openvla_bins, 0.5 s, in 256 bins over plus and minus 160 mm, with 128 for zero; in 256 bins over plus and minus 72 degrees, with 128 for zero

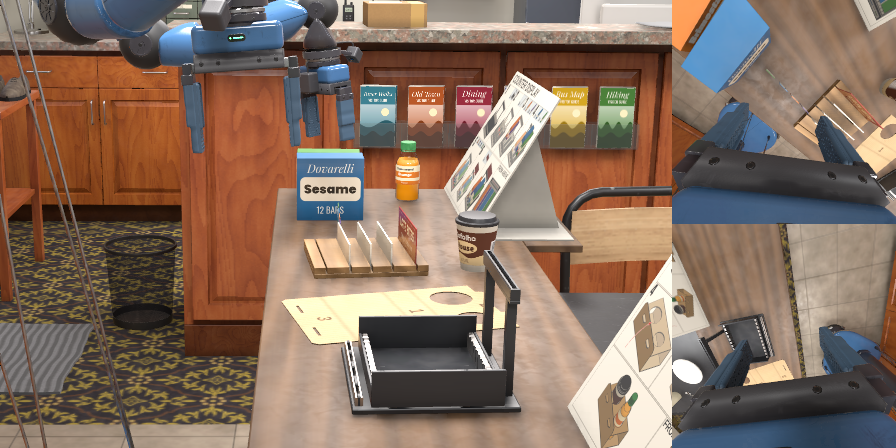R -97 -93 1215, 7 98 17, -100 7 -1, 94. L -12 -170 2069, 10 97 23, 60 13 -79, 94. Base. Camera 543, 1 -97 -25

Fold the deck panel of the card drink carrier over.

128 128 128 128 128 128 255 128 128 128 128 128 128 255 161 84 127
